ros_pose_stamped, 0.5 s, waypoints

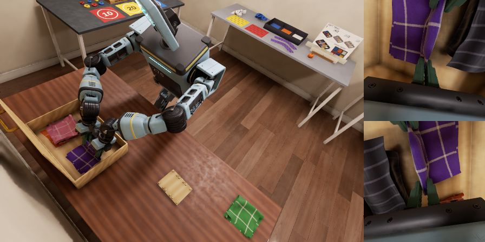R 652 -30 39, 36 8 -93, 93 1 36, 13. L 651 80 39, 36 -9 -93, -93 -2 -36, 4. Base. Camera 864 605 1005, -57 -30 -76, -64 74 19
right_pose: {position: {x: 0.6516, y: -0.0297, z: 0.0385}, orientation: {x: 0.685, y: 0.704, z: 0.155, w: 0.103}}
right_gripper: {position: 0.0126}
left_pose: {position: {x: 0.6512, y: 0.0800, z: 0.0392}, orientation: {x: -0.695, y: 0.693, z: -0.164, w: 0.096}}
left_gripper: {position: 0.0039}
base: {forward: 0.0000, left: 0.0000, turn_left: 0.000}

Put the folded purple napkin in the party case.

right_pose: {position: {x: 0.6518, y: -0.0296, z: 0.0384}, orientation: {x: 0.685, y: 0.704, z: 0.156, w: 0.103}}
right_gripper: {position: 0.0316}
left_pose: {position: {x: 0.6513, y: 0.0799, z: 0.0393}, orientation: {x: -0.695, y: 0.694, z: -0.161, w: 0.096}}
left_gripper: {position: 0.0299}
base: {forward: 0.0000, left: 0.0001, turn_left: 0.000}
